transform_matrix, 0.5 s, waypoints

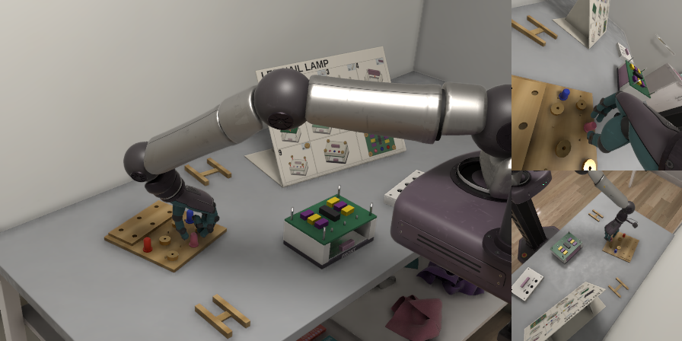R 603 197 45, 1 1 -100, -25 -97 -1, 24, tips 14 27 124, 24 66 125, 6 66 125, -10 40 66, -21 39 59. Base. Camera -356 961 891, 62 -61 -49, -69 -73 3
matrix: 0.969 -0.245 0.015 0.603 -0.245 -0.969 0.008 0.197 0.013 -0.011 -1.000 0.045; gripper: 0.024; thumb: 0.014 0.027 0.124; index: 0.024 0.066 0.125; middle: 0.006 0.066 0.125; ring: -0.010 0.040 0.066; little: -0.021 0.039 0.059
base: 0.000 0.000 0.000

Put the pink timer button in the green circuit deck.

matrix: 0.969 -0.245 0.015 0.603 -0.245 -0.970 0.009 0.198 0.013 -0.012 -1.000 0.038; gripper: 0.016; thumb: 0.015 0.031 0.124; index: 0.024 0.061 0.125; middle: 0.006 0.061 0.125; little: -0.021 0.039 0.060
